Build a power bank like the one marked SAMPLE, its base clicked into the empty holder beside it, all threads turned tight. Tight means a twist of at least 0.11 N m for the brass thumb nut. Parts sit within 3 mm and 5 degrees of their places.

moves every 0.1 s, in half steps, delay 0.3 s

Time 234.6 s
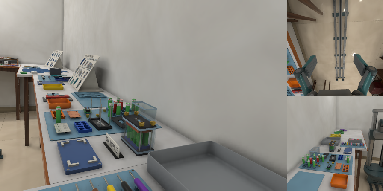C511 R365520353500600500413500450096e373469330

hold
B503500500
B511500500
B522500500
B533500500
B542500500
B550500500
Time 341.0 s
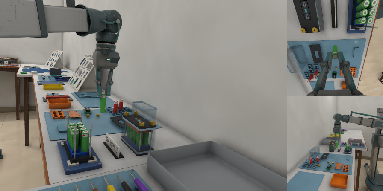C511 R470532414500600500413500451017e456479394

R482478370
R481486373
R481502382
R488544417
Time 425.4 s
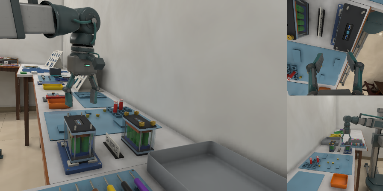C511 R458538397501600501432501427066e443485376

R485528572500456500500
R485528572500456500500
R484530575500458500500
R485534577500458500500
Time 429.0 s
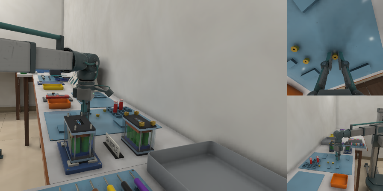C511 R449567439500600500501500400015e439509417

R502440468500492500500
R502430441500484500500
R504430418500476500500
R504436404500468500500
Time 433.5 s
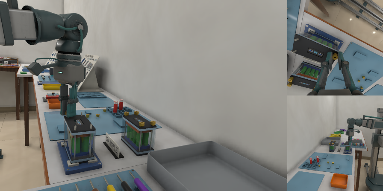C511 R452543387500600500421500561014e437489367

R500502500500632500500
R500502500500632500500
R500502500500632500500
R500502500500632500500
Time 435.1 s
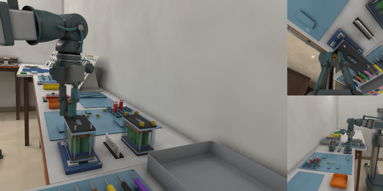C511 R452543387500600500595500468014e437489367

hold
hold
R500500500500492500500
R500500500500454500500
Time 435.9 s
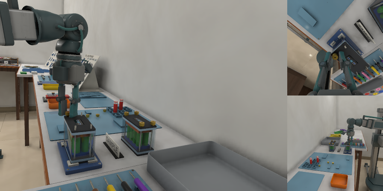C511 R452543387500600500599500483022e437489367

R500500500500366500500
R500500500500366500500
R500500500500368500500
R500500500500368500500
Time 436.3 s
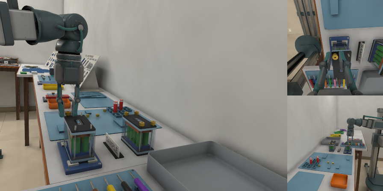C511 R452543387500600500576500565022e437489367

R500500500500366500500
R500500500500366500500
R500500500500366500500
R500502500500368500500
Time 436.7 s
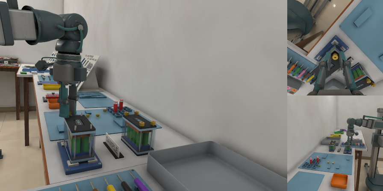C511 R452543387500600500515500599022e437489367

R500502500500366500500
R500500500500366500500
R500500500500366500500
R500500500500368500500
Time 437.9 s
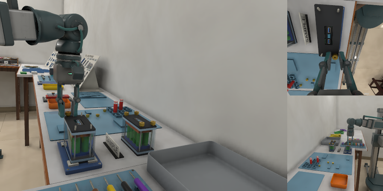C511 R452543387500600500425500434022e437489367

R500500500500366500500
R500500500500366500500
R500500500500374500500
R500500500500412500500
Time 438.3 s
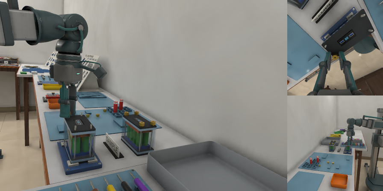C511 R452543387500600500496500400022e437489367

hold
R500500500500486500500
hold
hold
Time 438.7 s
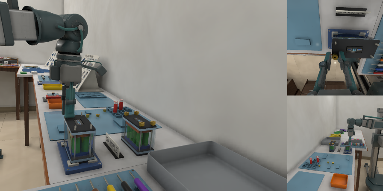C511 R452543387500600500559500419022e437489367

R500500500500500500489
hold
hold
hold
hold
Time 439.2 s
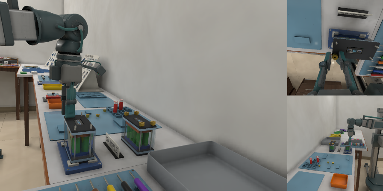C511 R452543387500600500561500421021e437489367

hold
R500500500500508500496
R500500500500546500500
R500500500500588500500
R500500500500618500500
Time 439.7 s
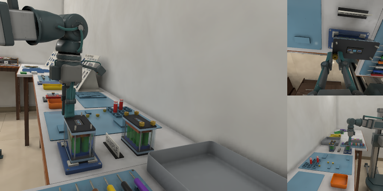C511 R452543387500600500561500421014e437489367

R500500500500630500500
R500500500500632500500
R500500500500634500500
R500500500500634500500
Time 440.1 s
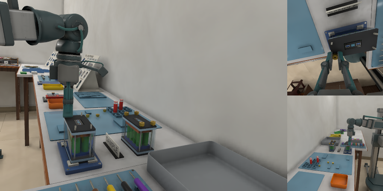C511 R452543387500600500523500403014e437489367

R500500500500634500500
R500500500500634500500
R500500500500634500500
R500500500500634500500
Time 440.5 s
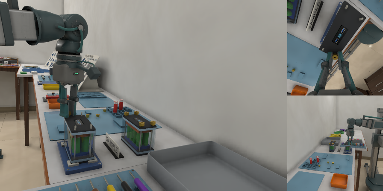C511 R452543387500600500445500416014e437489367

R500500500500632500500
R500500500500632500500
R500500500500634500500
R500500500500634500500
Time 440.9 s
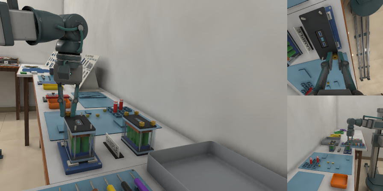C511 R452543387500600500402500482014e437489367

R500500500500634500500
R500500500500634500500
R500500500500634500500
R500500500500634500500
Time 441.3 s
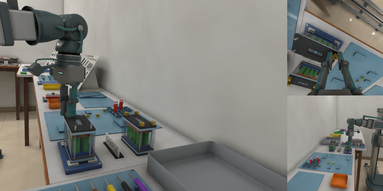C511 R452543387500600500419500559014e437489367

R500500500500634500500
R500498500500634500500
R500498500500632500500
R500498500500632500500
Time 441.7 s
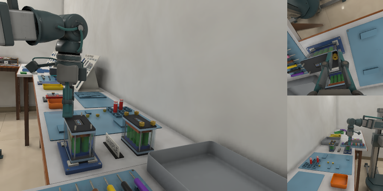C511 R452543387500600500488500599014e437489367

R500498500500634500500
R500498500502634499500
R500498500502634499500
R500498500500634500500
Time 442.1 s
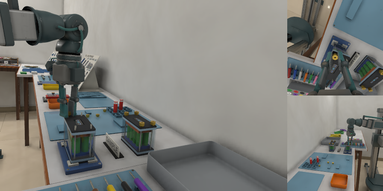C511 R452543387500600500563500577014e437489367

R500498500500626500500
R500498500500588500500
R500498500500546500500
hold
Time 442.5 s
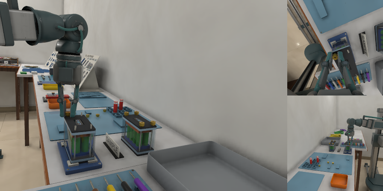C511 R452543387500600500600500507014e437489367

hold
hold
hold
hold
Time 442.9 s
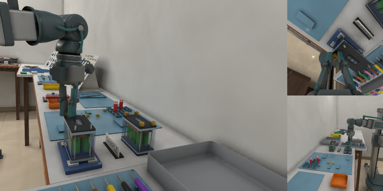C511 R452543387500600500595500468014e437489367

hold
hold
hold
R500496500500500500510
R500496500500500500508
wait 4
R500502500500476500500
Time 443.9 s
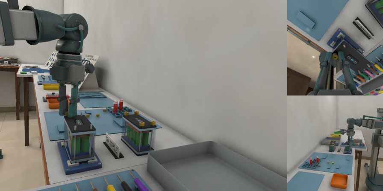C511 R452543387500600500595500468022e437489367

R500502500500432500500
R500500500500394500500
R500500500500374500500
R500500500500368500500
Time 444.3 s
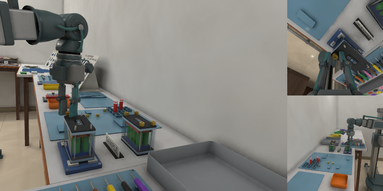C511 R452543387500600500597500475022e437489367

R500500500500366500500
R500500500500366500500
R500500500500366500500
R500500500500366500500
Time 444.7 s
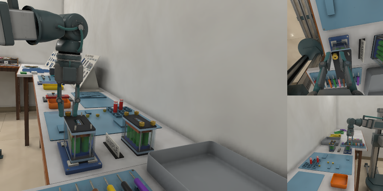C511 R452543387500600500588500548022e437489367

R500500500500366500500
R500500500500366500500
R500500500500368500500
R500500500500368500500
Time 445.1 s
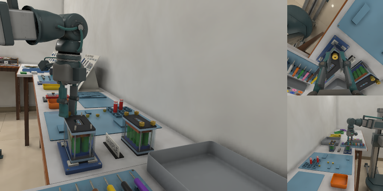C511 R452543387500600500525500597022e437489367

R500500500500366500500
R500500500500366500500
R500500500500366500500
R500500500500366500500
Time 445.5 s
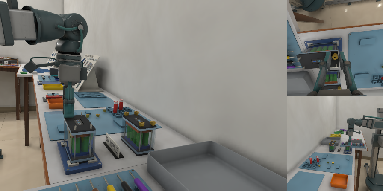C511 R452543387500600500447500585022e437489367

R500500500500366500500
R500500500500368500500
R500500500500368500500
R500500500499366498500
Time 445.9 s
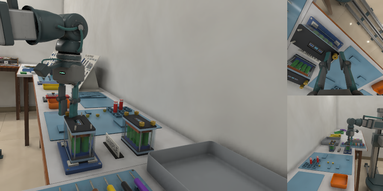C511 R452543387500600500402500519022e437489367

R500500500499366498500
R500500500500366500500
R500500500500366500500
R500500500500366500500
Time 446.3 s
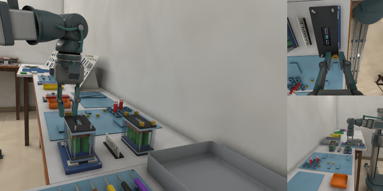C511 R452543387500600500418500442022e437489367

R500500500500368500500
R500500500500368500500
R500500500500366500500
R500500500500390500500
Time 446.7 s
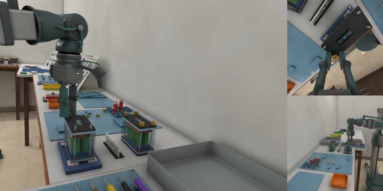C511 R452543387500600500486500401022e437489367

R500500500500434500500
hold
hold
hold
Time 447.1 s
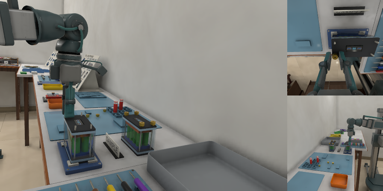C511 R452543387500600500556500417022e437489367

R500500500500500500500
R500500500500500500489
hold
hold
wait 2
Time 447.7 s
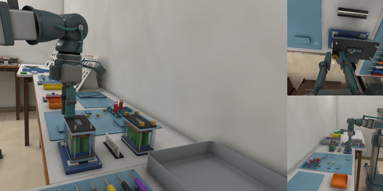C511 R452543387500600500561500421022e437489367

hold
R500500500500524500495
R500500500500568500500
R500500500500606500500
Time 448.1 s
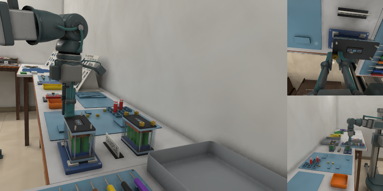C511 R452543387500600500561500421014e437489367

R500498500500626500500
R500498500500630500500
R500498500500632500500
R500498500500634500500
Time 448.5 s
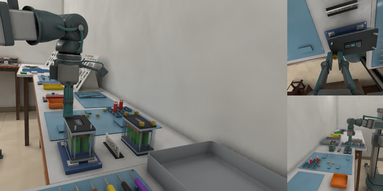C511 R452543387500600500523500403014e437489367

R500498500500634500500
R500498500500634500500
R500498500500634500500
R500498500500634500500
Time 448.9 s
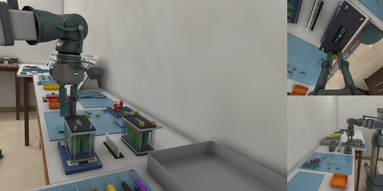C511 R452543387500600500445500416014e437489367

R500498500500634500500
R500498500500632500500
R500498500500632500500
R500498500500634500500
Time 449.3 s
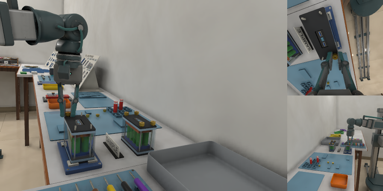C511 R452543387500600500402500482014e437489367

R500498500500634500500
R500498500500634500500
R500498500500634500500
R500498500500634500500
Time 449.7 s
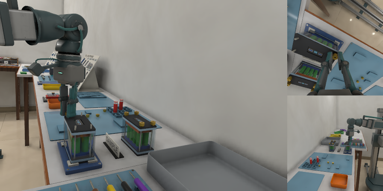C511 R452543387500600500419500559014e437489367

R500498500500634500500
R500498500500634500500
R500498500502634499500
R500498500502632499500
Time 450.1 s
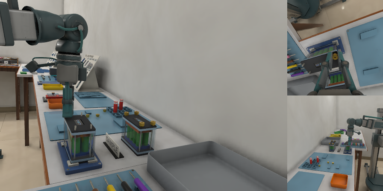C511 R452543387500600500488500599014e437489367

R500498500502632499500
R500498500500634500500
R500498500500634500500
R500498500500634500500
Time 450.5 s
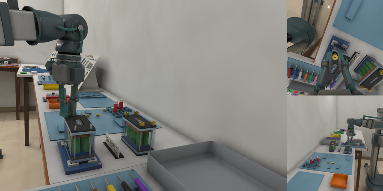C511 R452543387500600500563500577014e437489367

R500498500500634500500
R500498500500610500500
R500498500500566500500
hold
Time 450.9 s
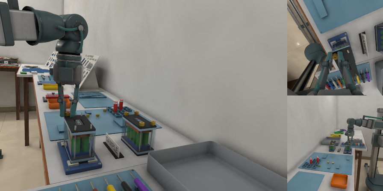C511 R452543387500600500600500507014e437489367

hold
hold
hold
R500498500500500500510
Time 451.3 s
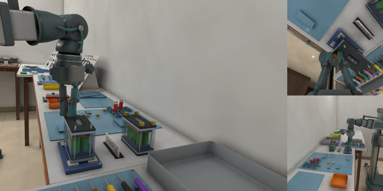C511 R452543387500600500595500468014e437489367

R500498500500500500508
hold
hold
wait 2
R500500500500476500500
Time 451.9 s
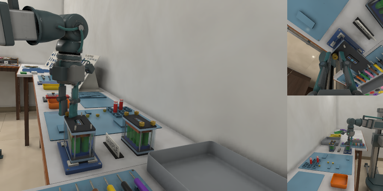C511 R452543387500600500595500468022e437489367

R500500500500432500500
R500500500500394500500
R500500500500374500500
R500500500500368500500
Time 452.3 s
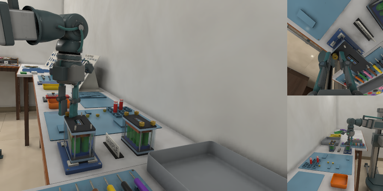C511 R452543387500600500597500476022e437489367

R500500500500368500500
R500500500500368500500
R500500500500366500500
R500500500500366500500
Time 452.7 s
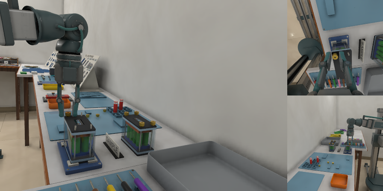C511 R452543387500600500587500548022e437489367

R500500500500366500500
R500500500500366500500
R500500500500366500500
R500500500500368500500
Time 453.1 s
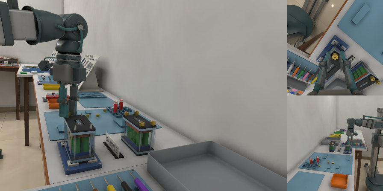C511 R452543387500600500525500597022e437489367

R500500500500368500500
R500500500500366500500
R500500500500366500500
R500498500500366500500
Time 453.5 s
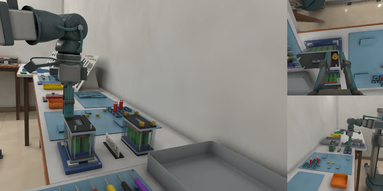C511 R452543387500600500439500579022e437489367

R500500500500368500500
R500500500500368500500
R500500500500366500500
R500500500499366498500
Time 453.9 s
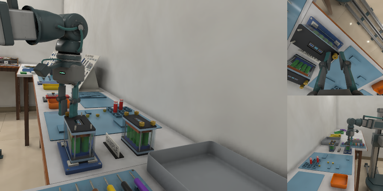C511 R452543387500600500402500520022e437489367

R500500500499366498500
R500500500500366500500
R500500500500366500500
R500500500500368500500
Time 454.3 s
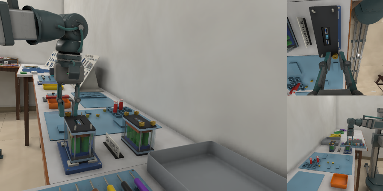C511 R452543387500600500418500442022e437489367

R500500500500368500500
R500500500500368500500
R500500500500366500500
R500500500500390500500
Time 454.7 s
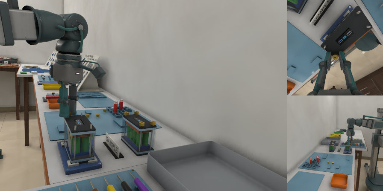C511 R452543387500600500485500401022e437489367

R500500500500434500500
hold
hold
hold
